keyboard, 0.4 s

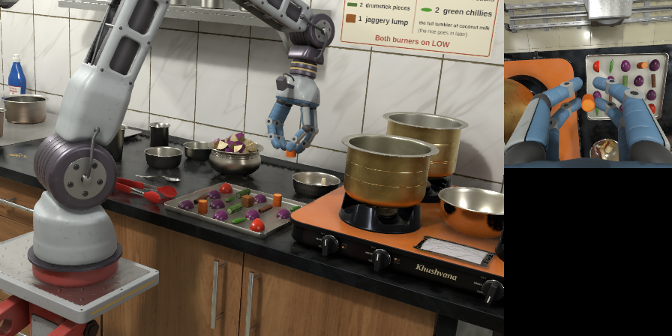R 100 312 1332, -14 97 -21, -83 0 55, 14, tips 18 -15 147, 18 15 146, -18 17 147, -18 -17 147. Camera 509, 2 27 96, 100 -6 0

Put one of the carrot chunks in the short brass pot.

> d64 r66 s21 i1 q1 l1 middle 0 -1 0 ring 0 1 -1
